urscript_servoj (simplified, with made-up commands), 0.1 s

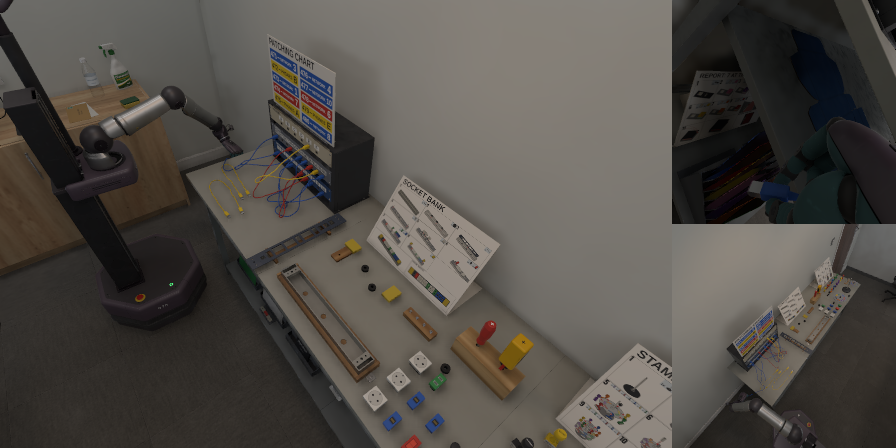R joints -8 77 24 65 105 -69 -66, 626 79 666, -19 -18 -96, 57 -82 4, 2, tips 15 35 124, 16 59 125, 7 45 63, -10 43 56, -22 42 51. Torso joints 623. Base. Camera 161 -1588 1842, 40 59 -70, 84 -55 2
servoj([-0.1352, 1.3442, 0.4156, 1.1392, 1.8261, -1.2104, -1.1602])
rq_move(250)
set_thumb([0.015, 0.035, 0.124])
set_index([0.016, 0.059, 0.125])
set_middle([0.007, 0.045, 0.063])
set_ring([-0.010, 0.043, 0.056])
set_little([-0.022, 0.042, 0.051])
set_torso([0.623])
set_base([0.000, 0.000, 0.0000])

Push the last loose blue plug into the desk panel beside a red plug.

servoj([-0.1008, 1.2072, 0.4234, 1.3017, 1.7763, -1.0997, -0.9577])
rq_move(255)
set_thumb([0.017, 0.051, 0.119])
set_index([0.018, 0.045, 0.120])
set_middle([0.007, 0.045, 0.062])
set_ring([-0.011, 0.043, 0.055])
set_little([-0.021, 0.041, 0.051])
set_base([0.000, 0.000, 0.0001])
